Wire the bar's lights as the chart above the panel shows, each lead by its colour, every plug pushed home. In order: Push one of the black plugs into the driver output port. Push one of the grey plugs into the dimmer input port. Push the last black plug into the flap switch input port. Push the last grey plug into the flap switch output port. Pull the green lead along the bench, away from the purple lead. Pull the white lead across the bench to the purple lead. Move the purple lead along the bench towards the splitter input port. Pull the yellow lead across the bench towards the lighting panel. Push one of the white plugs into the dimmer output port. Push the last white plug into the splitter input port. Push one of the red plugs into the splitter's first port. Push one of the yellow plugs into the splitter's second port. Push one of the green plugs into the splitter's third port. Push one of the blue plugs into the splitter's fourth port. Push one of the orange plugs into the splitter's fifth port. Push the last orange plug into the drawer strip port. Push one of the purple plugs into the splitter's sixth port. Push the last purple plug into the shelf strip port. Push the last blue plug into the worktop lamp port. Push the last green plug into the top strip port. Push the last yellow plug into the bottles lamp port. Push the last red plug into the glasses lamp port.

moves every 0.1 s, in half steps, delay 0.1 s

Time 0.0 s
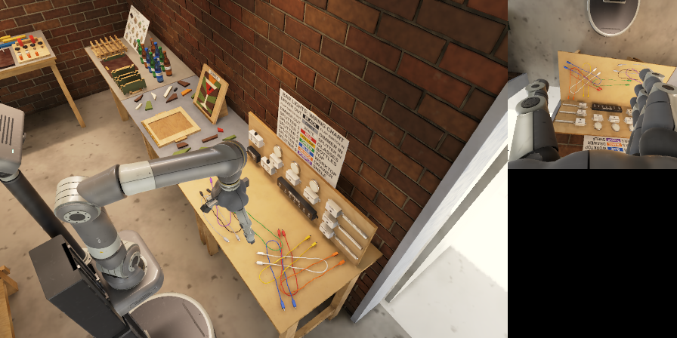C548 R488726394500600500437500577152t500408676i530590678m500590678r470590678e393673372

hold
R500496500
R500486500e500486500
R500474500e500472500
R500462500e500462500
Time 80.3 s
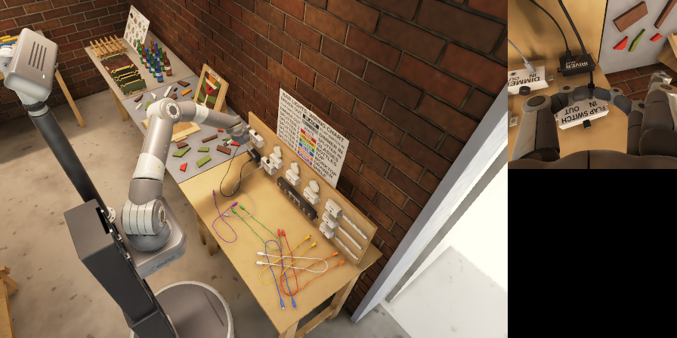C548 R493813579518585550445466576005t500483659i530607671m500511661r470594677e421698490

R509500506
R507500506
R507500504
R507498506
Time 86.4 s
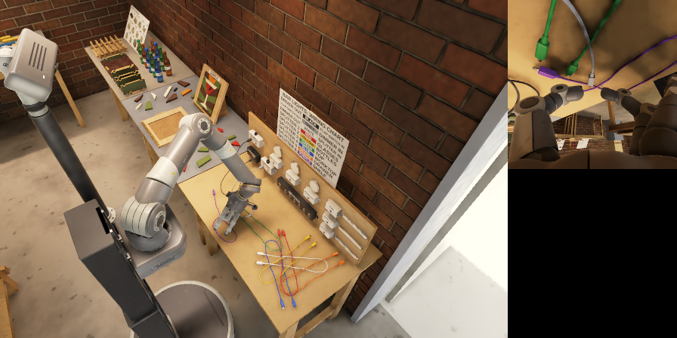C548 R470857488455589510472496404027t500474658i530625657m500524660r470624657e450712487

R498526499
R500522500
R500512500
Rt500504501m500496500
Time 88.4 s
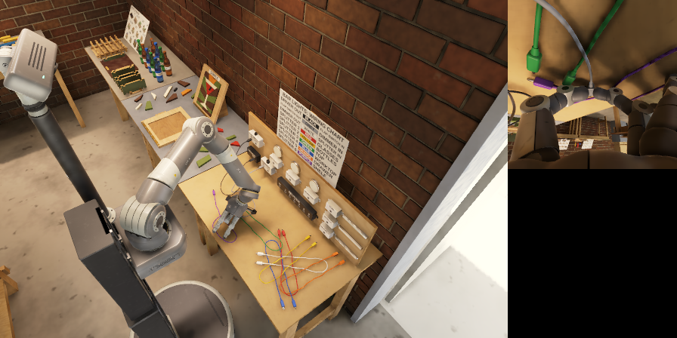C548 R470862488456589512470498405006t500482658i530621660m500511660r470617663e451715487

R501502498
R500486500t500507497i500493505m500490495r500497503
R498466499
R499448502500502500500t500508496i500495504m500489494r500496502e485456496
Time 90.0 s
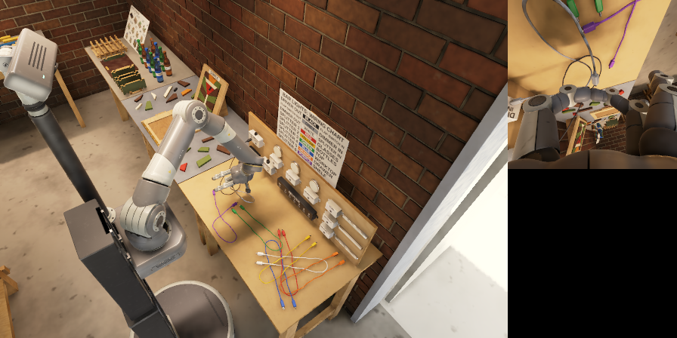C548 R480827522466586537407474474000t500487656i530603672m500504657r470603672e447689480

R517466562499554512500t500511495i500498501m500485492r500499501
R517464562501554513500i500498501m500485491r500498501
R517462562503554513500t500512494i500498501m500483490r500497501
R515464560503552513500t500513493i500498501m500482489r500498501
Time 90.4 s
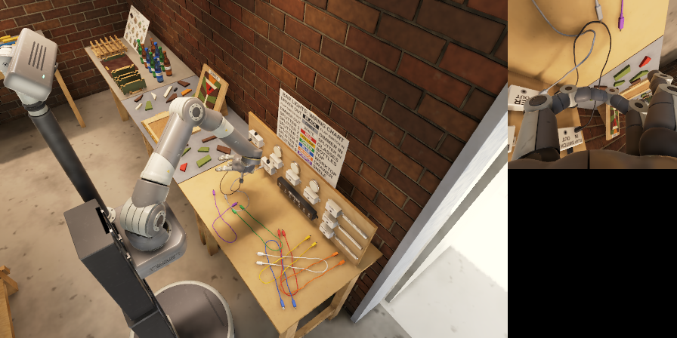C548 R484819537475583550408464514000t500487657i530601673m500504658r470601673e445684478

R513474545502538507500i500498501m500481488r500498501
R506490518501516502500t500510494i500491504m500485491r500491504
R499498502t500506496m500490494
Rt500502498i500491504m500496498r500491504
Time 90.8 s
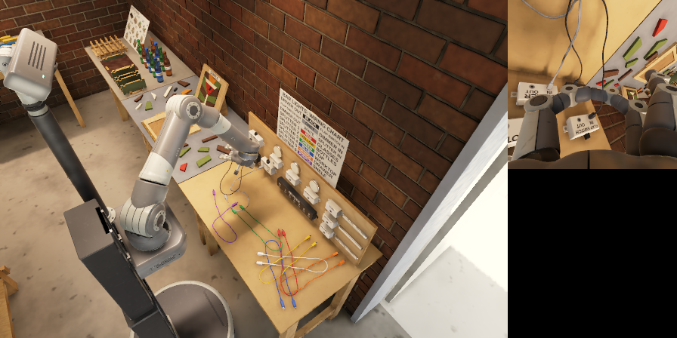C548 R486816543481582554413461530000t500488657i530594676m500505658r470594676e443682477

R500500500500500500500t500499499i500493503m500501500r500493503
Rt500496500i500503499m500505501r500503499
Rt500491501i500517492m500513502r500517492
Rt500488501i500526486m500518502r500526486
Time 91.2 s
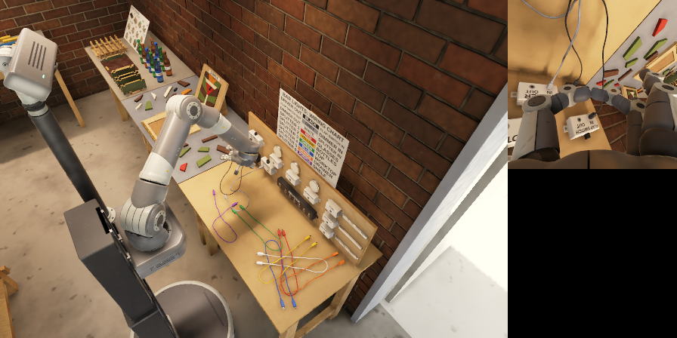C548 R486816543481582554413461530004t500483657i530596676m500510659r470596676e443682477

hold
Ri500516489m500508500r500516489
Ri500512490m500502500r500513490
Rt500499500
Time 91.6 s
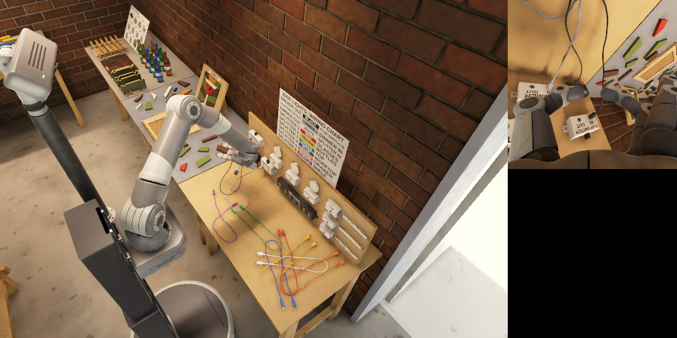C548 R486816543481582554413461530027t500474658i530620661m500524660r470620661e443682477

R499502498
R492512490499494498500t500501500m500499500
R485526478498486493500
R475542462497474487500
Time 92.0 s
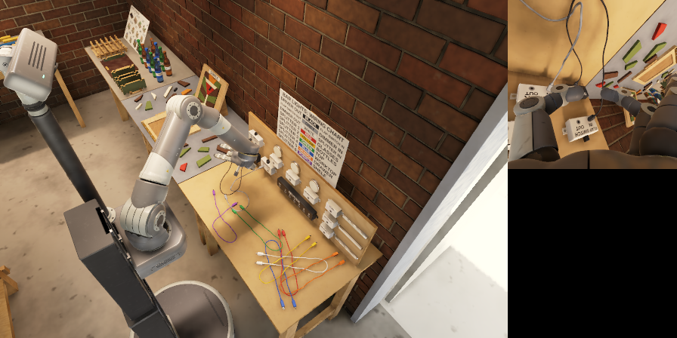C548 R484819540481583552411463525026t500474658i530624657m500523660r470624658e443683478

R464552449498466483500t500501500m500499500
R456556439499460481500
R455556437499458479500
R456560439499458479500e476526523
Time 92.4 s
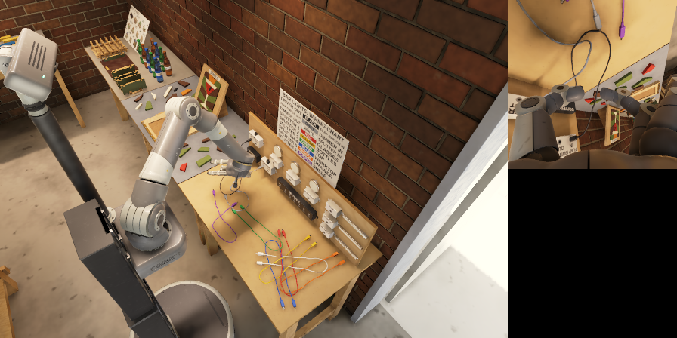C548 R475831528479586545403477498025t500475658i530624657m500523660r470624658e441687481

R457564441501462480500e475536526
R465568452502470484500
R475570462503478490500
R484558475502488494500
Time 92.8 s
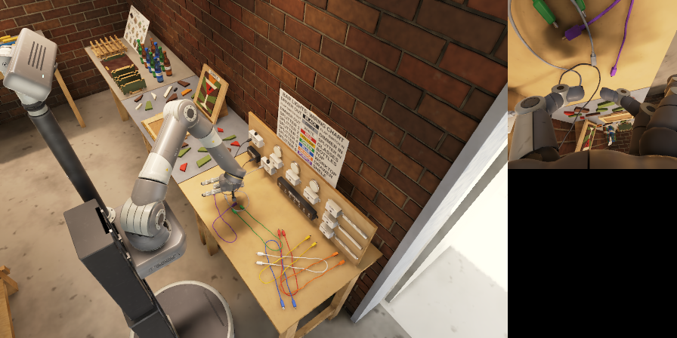C548 R467846517479588542404489474024t500475658i530625657m500523660r470624658e438697486

R491542485501494496500
R493522494
R499508498
hold
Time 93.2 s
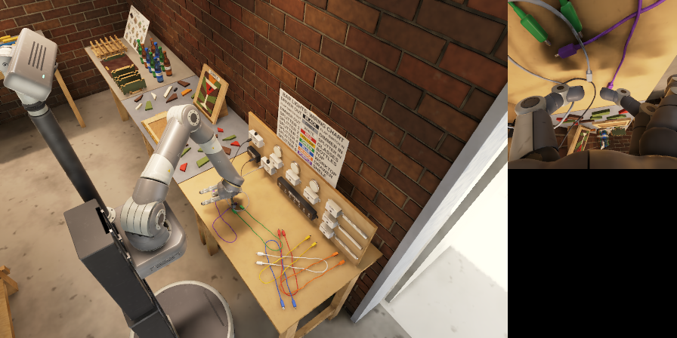C548 R466852515479589541405491472024t500475658i530625657m500523660r470624658e439701488

hold
hold
R498514506500494500500
R499530512500488500500
R499538510498490499500
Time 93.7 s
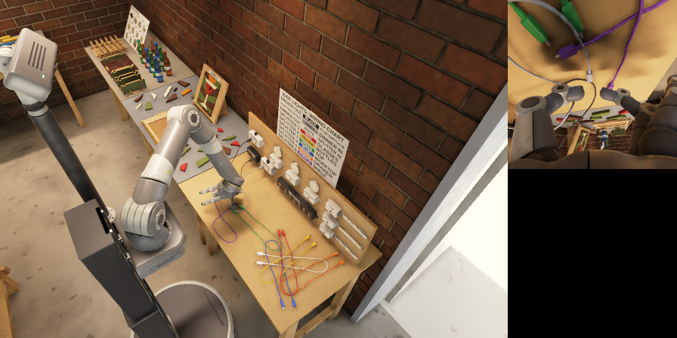C548 R466854516478589541405490469024t500475658i530625657m500523660r470624658e439705489

R500534506498494499500e499536510
R499528502e500532508
R499522502
R500514500
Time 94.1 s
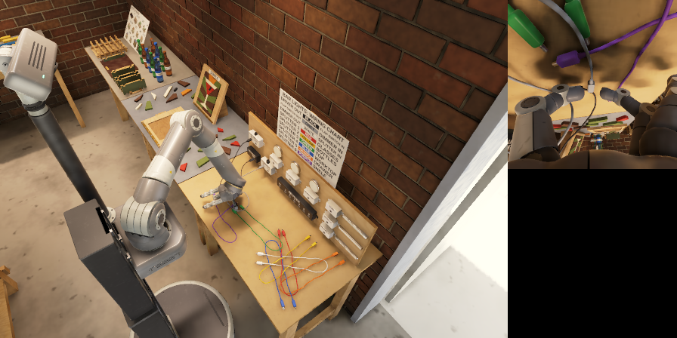C548 R466861517476589539407490465024t500475658i530625657m500523660r470624658e440711491

hold
hold
Rt500504500m500496500
Rm500495500
Rt500504500m500495500
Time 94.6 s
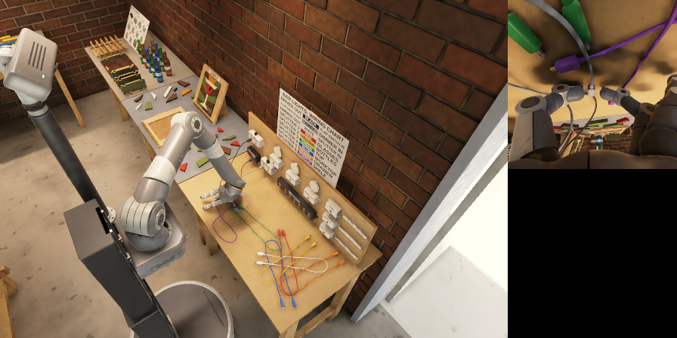C548 R466862517476589539407490465021t500476658i530625657m500521660r470624658e440712491

Rt500504500m500495500
Rm500495500
Rt500503500m500495500
Rt500504500m500495500
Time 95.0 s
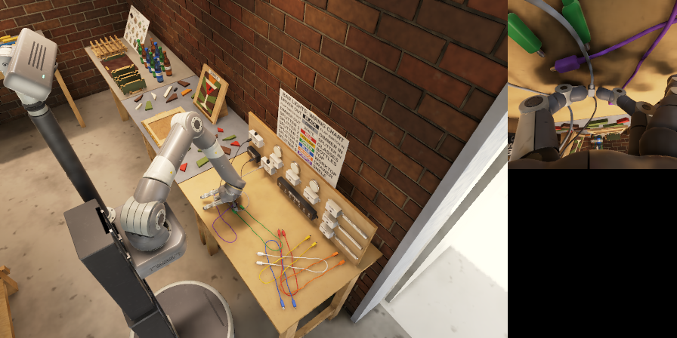C548 R466862517476589539407490465011t500480658i530625657m500515660r470624658e440712491

Rt500504500m500495500
Rt500500499m500499499
Rt500502498i500498502m500495497r500499500
Rt500503498i500495504m500493497r500498502
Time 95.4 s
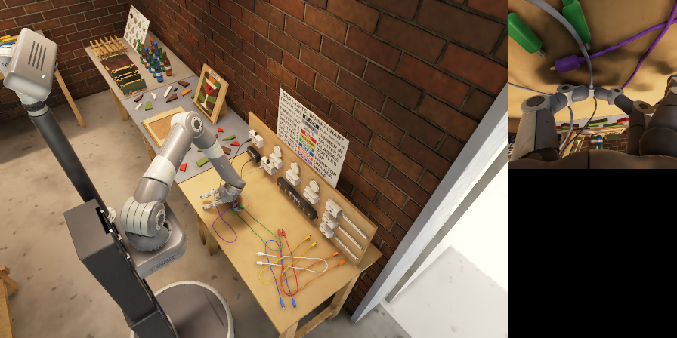C548 R466862517476589539407490465007t500482658i530624657m500512660r470623658e440712491

Ri500494505m500494498r500498502
Ri500495504
Rt500504498i500496503m500494497r500499500
Rt500505498i500496503m500493497r500499501
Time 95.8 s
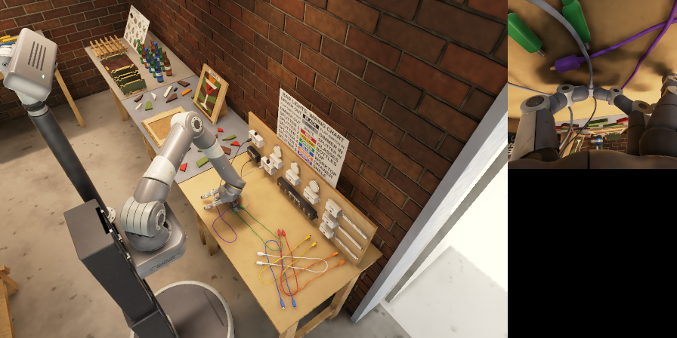C548 R466862517476589539407490465006t500482658i530618662m500511660r470620661e440711491

R500498500i500496503m500492496r500498501
R500484500t500506497r500496503
R500464500t500507497i500497502m500490495
R501448502t500507496i500496503m500489494r500494504
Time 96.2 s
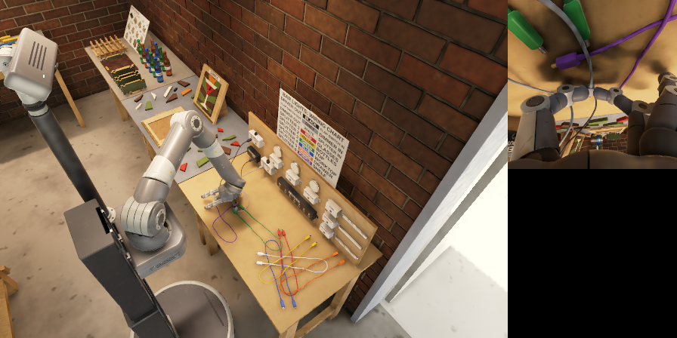C548 R466858517476589539407490465005t500482658i530614665m500511660r470617664e439708490

R504440507499506502500i500493505r500492505
R513434522498518508500t500508496i500492505m500488493r500492505
R523428539497530512500t500508495i500492505m500487492r500492505e499446479
R530430551498540514500t500509495i500493504m500486492r500492504e499450479
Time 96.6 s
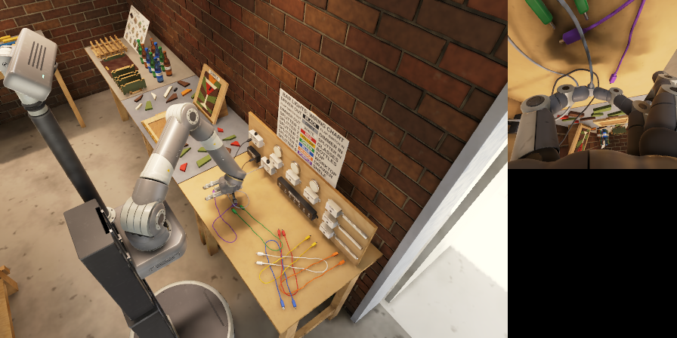C548 R469844522478588541404486478005t500483658i530606671m500511660r470608669e438696486

R532434560498548516500i500495503m500485492r500493504e504456478
R533438562499550518500t500510494i500498501m500484491r500497502e507462479
R532442560501550519500e507468481
R530444559504550517500t500511494i500502499m500483490r500502499e503470482
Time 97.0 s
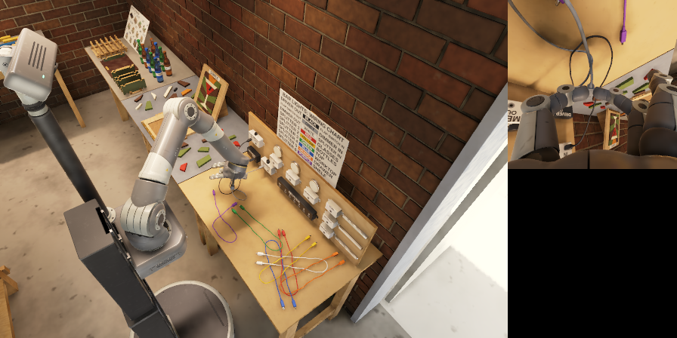C548 R476830535483586548405473515005t500483658i530602673m500511661r470602673e439687482

R530442559506550516500t500511493m500482489e500470484
R532442560506552516500t500512493e498472485
R532444560508552517500m500481488e495476486
R530450559511550515500
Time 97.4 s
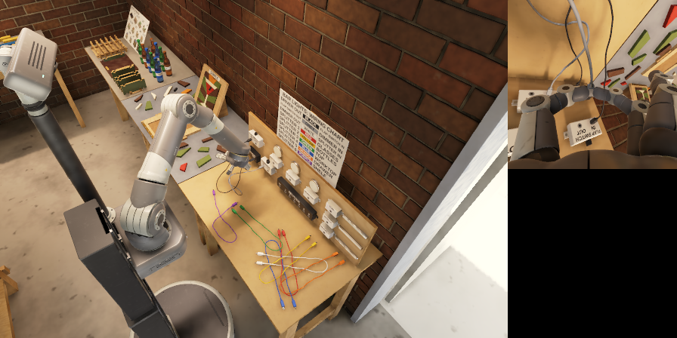C548 R483818549493582557422460548005t500483659i530603672m500511661r470604672e438681478

R530456558512546511500t500513492i500499500m500480487r500499501
R533474556510542509500
R534494552510536509500t500514491i500498501m500479486r500498501
R532510543509528506500t500515491i500498501m500478485r500497501
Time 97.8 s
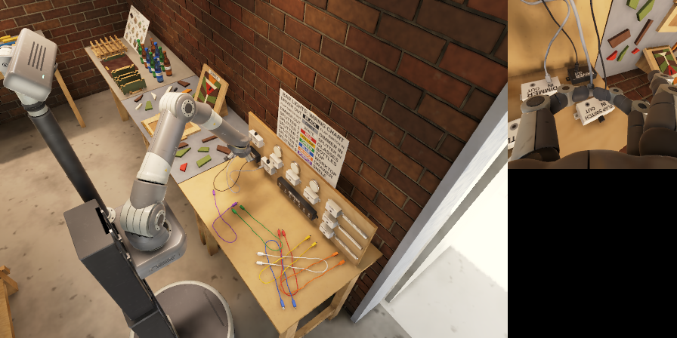C548 R491812561506577563445450567005t500483659i530602673m500511661r470603673e439681478

R527516532505520503500
R514512518504512501500t500515490i500498501m500477484r500498501
hold
Ri500497502m500477485r500497502
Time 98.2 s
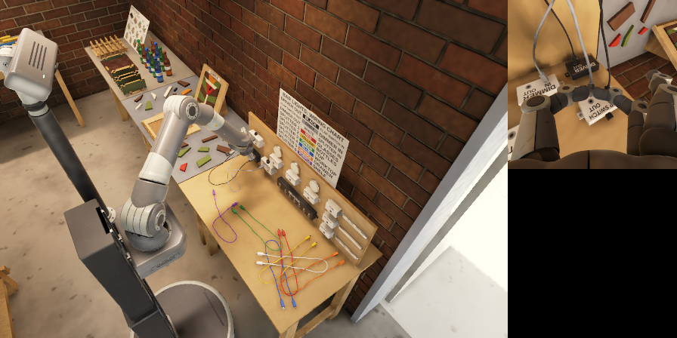C548 R494814566511576564453447570005t500483659i530600674m500511661r470600674e440685480

R501500498t500512493i500494503m500482489r500495503
Rt500509495i500493503m500487493r500494503
Ri500496502
R502500501m500487492r500498500
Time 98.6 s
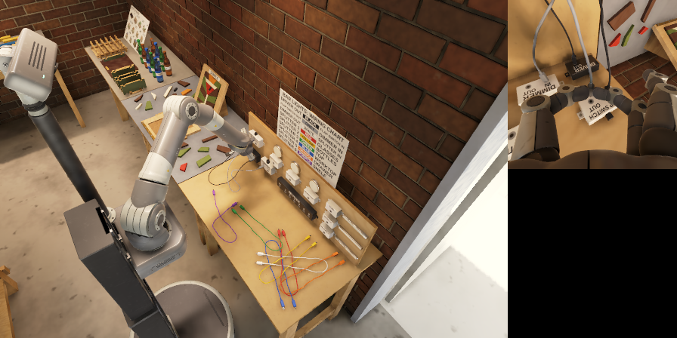C548 R494814566511576565453447570005t500483659i530594677m500511661r470594677e440685480

R507498504500494500500
R516494508498492501500
R522496512498494501500t500509494i500501499m500486491r500501500
R520498511m500487492
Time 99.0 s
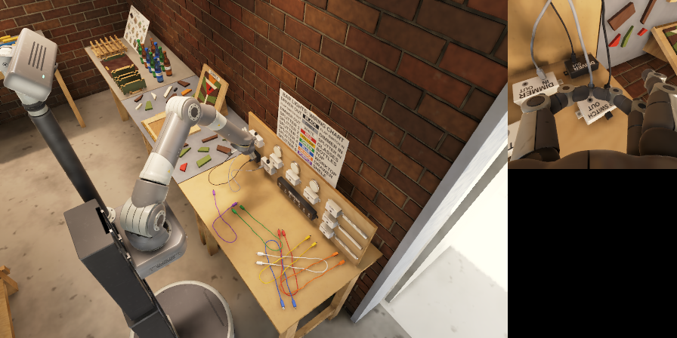C548 R498813568508576564450447569005t500483659i530594677m500511661r470594676e443686480

R514500510
R512500509
R511502507
R509500506
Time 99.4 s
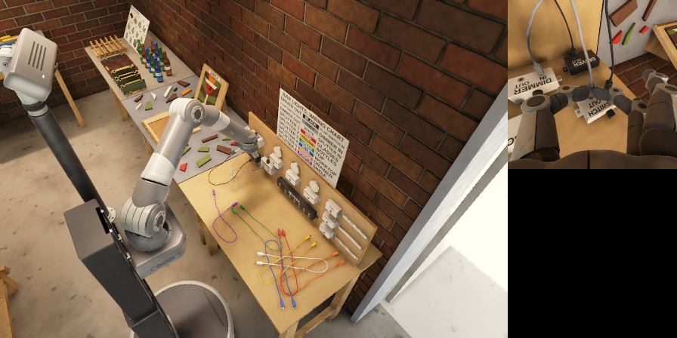C548 R500814570508576564450447569005t500483659i530595676m500511661r470594677e445688480

R507500506
R505498505
R509498506t500510494m500484491
R511498507t500512493m500482489
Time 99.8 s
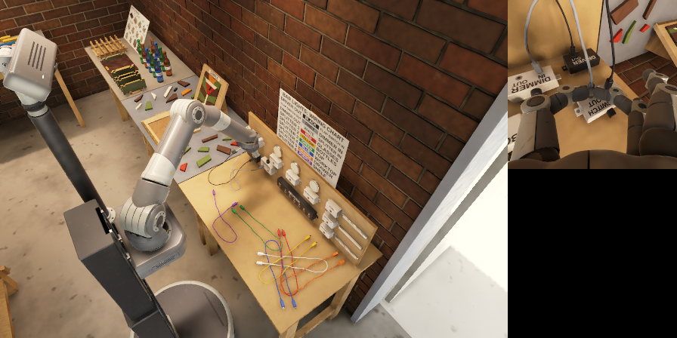C548 R501814571507577564450447569005t500483659i530595676m500511661r470594677e445689480

R510498509t500513492m500480487
R510498509t500515491m500477485
R512498509t500516489m500475482
R512500509t500517489m500474482
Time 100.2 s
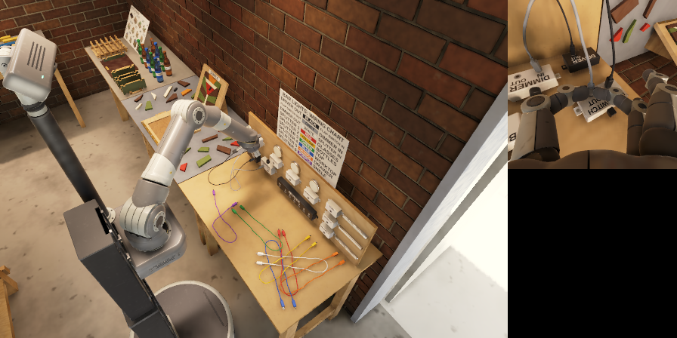C548 R502813571507577564450447569005t500483659i530595676m500511661r470594677e446690480

R516498510
R517498513
R517500513
R516498510
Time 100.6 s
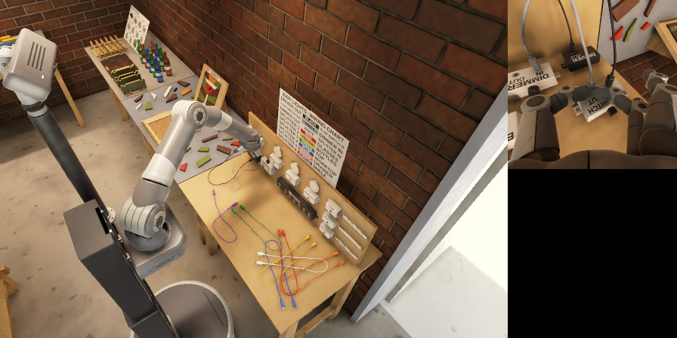C548 R503813572507577564450447569005t500483659i530595676m500511661r470594677e447691481

hold
R512500509
hold
hold
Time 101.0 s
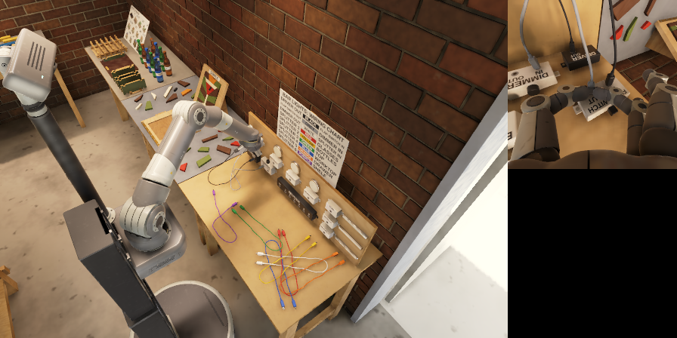C548 R504813572507577564450447569005t500483659i530595676m500511661r470594677e447691481

R505500505t500513492m500480487
R501500502t500505497m500492496
Rt500499500m500501500
R501498498t500498500m500502500
R491486485t500496500m500504500e489482495
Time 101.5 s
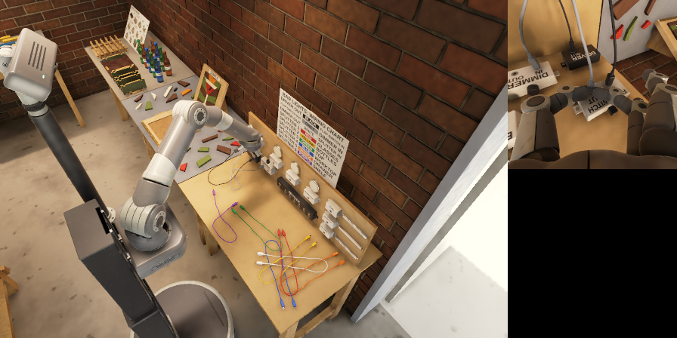C548 R504813573508576564450447569005t500482659i530595676m500511661r470594677e447691481

R479474470t500493500i500507497m500509500r500507497e483464487
R471464453498492499500t500490500i500516491m500512500r500517491e483450479
R471466439497482497500t500494499i500517490r500520488
R477482428493468494500i500516490m500505499r500519487
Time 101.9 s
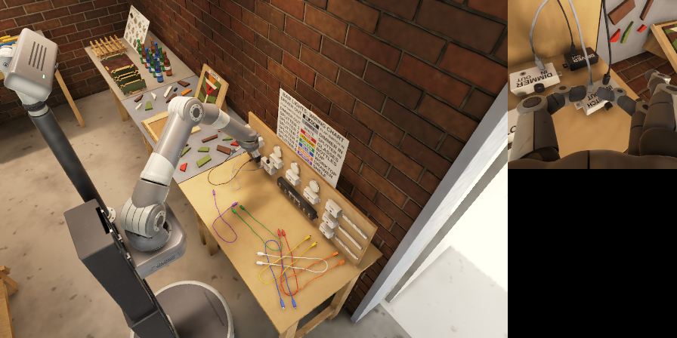C548 R499807565506577564447448567023t500475658i530605671m500521661r470605671e443680476

R481502423490454491500i500512492r500514489
R483518423490446489500i500510492r500509493
R485530424490444489500i500507494r500505496
R487540424491446487500i500505496r500503498
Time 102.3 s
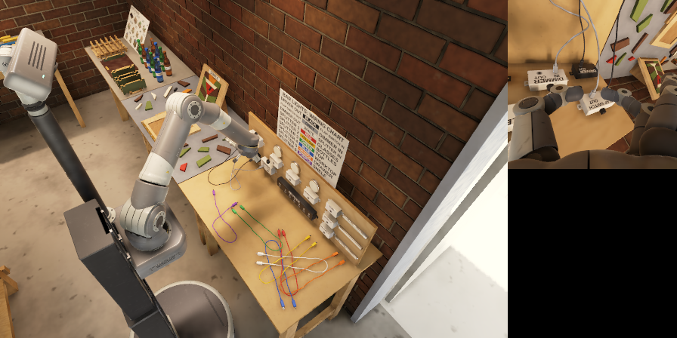C548 R494808548491580559423457547028t500473657i530620660m500524660r470623659e447678473

R485548424493446488500
R483552423495446486500i500501499
R480552425495446486500
R480552425497448487500e512526511
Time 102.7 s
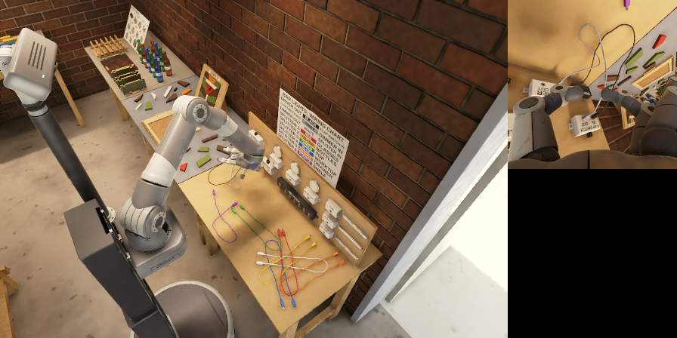C548 R490819532478584549406468513028t500473658i530624657m500524660r470625657e452682473

R482552425500448485500e512528511
R480552425502446486500e512526509
R480552425504448486500e512528509
R480554425505450487500
